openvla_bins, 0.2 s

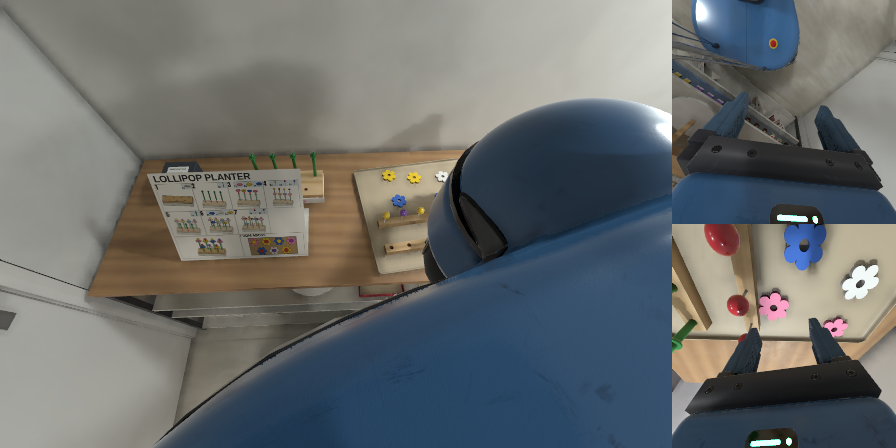R 487 -130 919, 18 42 89, -40 -80 46, 67. L -238 463 600, 0 50 87, -82 50 -29, 94. Base. Camera 824, 0 -50 -87

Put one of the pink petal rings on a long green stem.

127 127 126 126 104 93 181 128 128 128 128 128 128 255 128 128 128
